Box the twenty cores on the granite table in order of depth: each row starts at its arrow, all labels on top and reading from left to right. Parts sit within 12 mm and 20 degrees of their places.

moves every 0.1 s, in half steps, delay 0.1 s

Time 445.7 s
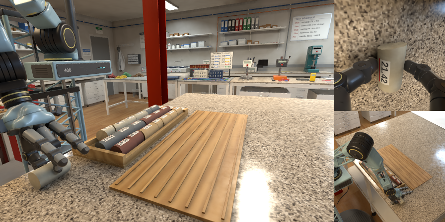C514 R420563360535592483583461461040t500470675i530620661m500534678r470620661e365389390

R504498498508500518500i500492506m500458483r500492506
R508498497515500531500i500492506r500492506
R512498495520500544500i500492505r500492505e602490513
R512500495524500552500i500492505r500492505e607504507
R511502493526500556500i500492505r500492505e610522497
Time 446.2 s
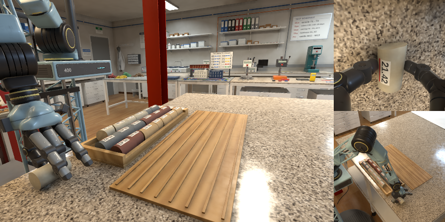C514 R421562359513599494590486458040t500470675i530608670m500534678r470609669e377387392

R510502495524502549500i500492504m500459484r500492505
R508504497517502538500m500458483r500492504
R503504500510500525500
Ri500495502
R499504502r500496501
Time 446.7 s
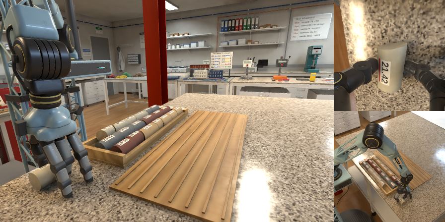C514 R423562359481598509588522458040t500470675i530599674m500534678r470598675e397393391

hold
R500500500500500500500
hold
hold
hold
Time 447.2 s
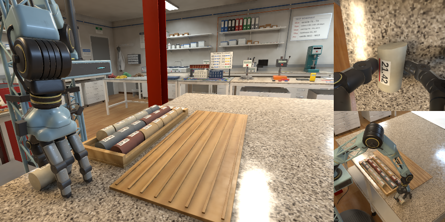C514 R423562359481598509588521458040t500470675i530596675m500533678r470595676e397393391

hold
Rt500514496m500476493
Rt500501500i500499500m500497500
Rt500499500i500501500m500501500
Ri500501500
Rt500500499
Rt500499500i500499500m500500499
Rt500497500i500501499m500502500r500502499
Rt500497500i500502499
R499500502498500496500t500497500i500502499m500502501
R495498503493500484500t500499500i500502499m500501500r500502499
R490496505487500473500t500499500i500504498m500499500r500505498
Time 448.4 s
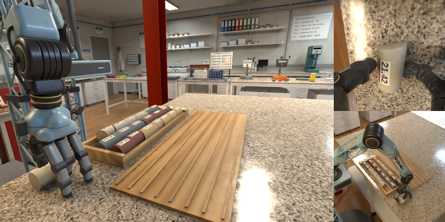C514 R423562359482598509588520458049t500465675i530598675m500538678r470596675e397393391

R488494505483500467500t500498500i500514492m500498500r500516492
R493496505485500471500t500497500i500517490r500518490
R497498503493500484500
Ri500508494r500508494
Ri500504497r500505496
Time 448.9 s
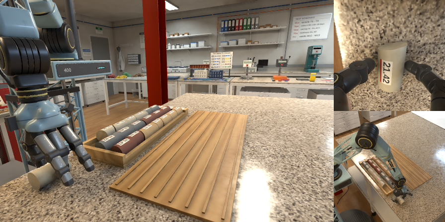C514 R421562359503600498590497457050t500463675i530614666m500536678r470613666e386387393

Ri500506496r500506495
hold
Rt500502501i500506495m500497500r500507494
Rt500506501m500493500r500505496
Rt500509501m500499500
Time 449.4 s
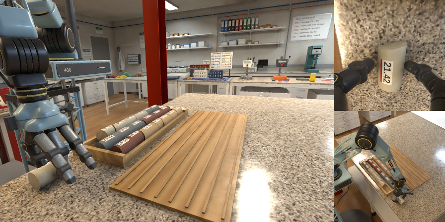C514 R422562359503600499590496457051t500462675i530621660m500536678r470621660e385387393

Rt500501499m500497499
Rt500507497i500497503m500486496r500496503
Rt500516494i500493506m500469489r500493506
Rt500524491m500461484r500493506
Ri500492506m500463485r500492506
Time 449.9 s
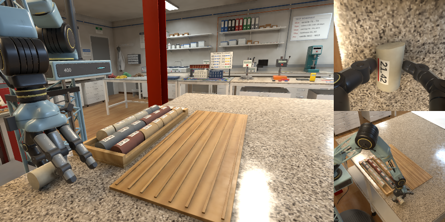C514 R422562359503600499590497457041t500467675i530622660m500531677r470621659e385387393

Rt500527491i500492506m500462484r500492506
Rt500526491i500492506r500492506
Ri500492505r500492505
Ri500492505r500492505
Ri500493504r500492505
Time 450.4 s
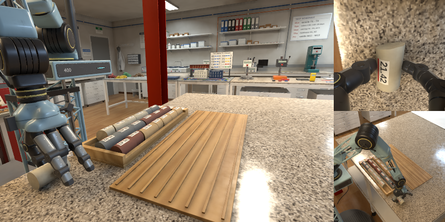C514 R422562359503600499590497457039t500468675i530610669m500530677r470610668e385387393

R501500498503500505500i500493504r500492505
R505502497508500518500i500494503r500492504
R508502497512500529500
R511504496515500534500i500496502r500496502
R507502498514500530500i500496502r500497501
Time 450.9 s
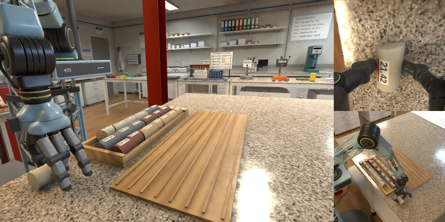C514 R422562359493600503590508457039t500468675i530600674m500530677r470598675e391389393

hold
hold
R499502502
hold
Rt500515496m500478493
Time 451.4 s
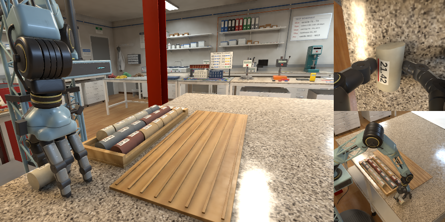C514 R423562359480598509588522458039t500468675i530597676m500530677r470595676e398393392

Rt500501500i500501500m500498500
Rt500499500i500501500m500501500
Ri500500499
Rt500499500i500499500
Rm500501500
Rt500498500m500502500
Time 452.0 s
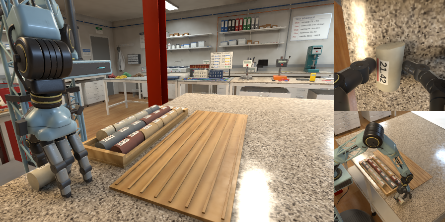C514 R423562359480598509588522458044t500465675i530597675m500532677r470595676e398393392

hold
hold
Rt500499499
R498500499500500497500
R492496494495500488500t500500499
R488496492488500477500t500501500
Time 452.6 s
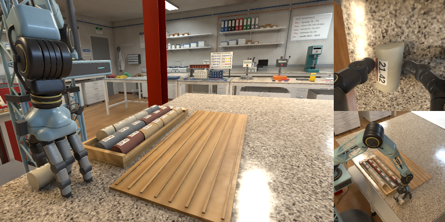C514 R423562359481598509588521458048t500463675i530597675m500534677r470595676e398393391

R486496498482500463500i500502499r500502499
R486498504478500452500t500500501i500514492m500501500r500514492
R484498507476500448500t500499501i500517490r500520489
R486498507478500452500t500498501i500516490m500501501r500518490
R492500506483500462500i500515489m500501501r500513491
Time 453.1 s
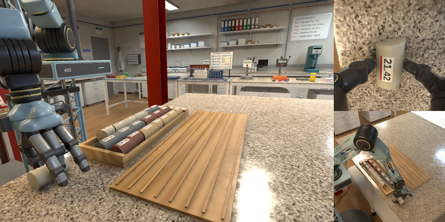C514 R420562358512599494589486457048t500463675i530607670m500535677r470606670e379387393

R496500505488500474500i500511492r500510492
Ri500508493r500508493
Ri500504496r500506495
Ri500502498r500504497
hold
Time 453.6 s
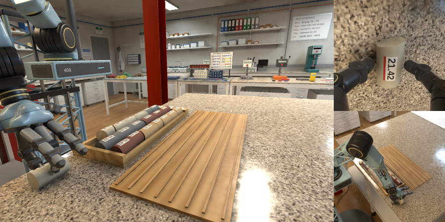C514 R420561358531594485585466460050t500462676i530623659m500536678r470622659e366388391

hold
Rt500501500m500498500
Rt500505500m500495500
Rt500508500m500491500
Rt500510500m500495500
